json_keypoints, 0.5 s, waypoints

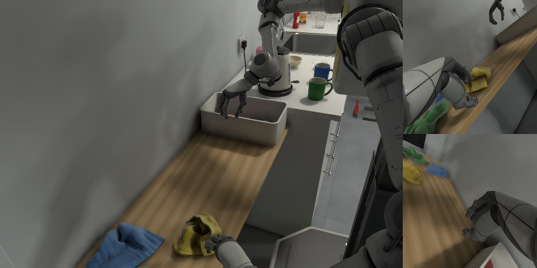R 479 -29 203, 13 11 -99, 77 61 17, 32, tips 15 27 134, 25 74 135, 6 75 136, -11 75 131. L 337 502 54, 47 -33 -82, -67 48 -57, 44, tips 14 -21 134, 25 -81 135, 6 -82 135, -11 -82 131. Camera 139 1014 818, 35 -77 -54, -92 -38 -6
{"right": {"points": [463.3, -41.3, 321.7, 459.3, -44.4, 199.1, 499.1, -12.9, 207.8], "thumb": [14.6, 26.8, 134.4], "index": [24.8, 74.5, 135.2], "middle": [6.2, 74.6, 135.6], "ring": [-11.2, 75.1, 131.3]}, "left": {"points": [280.9, 541.8, 152.0, 315.4, 517.3, 35.2, 358.1, 486.5, 72.0], "thumb": [13.8, -21.3, 134.0], "index": [24.9, -81.1, 135.4], "middle": [6.4, -82.3, 135.2], "ring": [-11.5, -82.1, 131.1]}}

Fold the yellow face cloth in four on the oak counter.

{"right": {"points": [463.7, -41.2, 321.5, 459.5, -44.3, 198.8, 499.5, -12.7, 207.6], "thumb": [15.2, 27.1, 134.4], "index": [24.7, 75.0, 135.2], "middle": [6.1, 75.2, 135.6], "ring": [-11.2, 74.9, 131.3]}, "left": {"points": [330.1, 561.1, 145.9, 353.8, 526.3, 30.1, 380.2, 487.8, 60.5], "thumb": [14.3, -25.6, 133.8], "index": [24.4, -75.4, 134.6], "middle": [6.4, -77.6, 135.1], "ring": [-11.5, -76.9, 131.1]}}
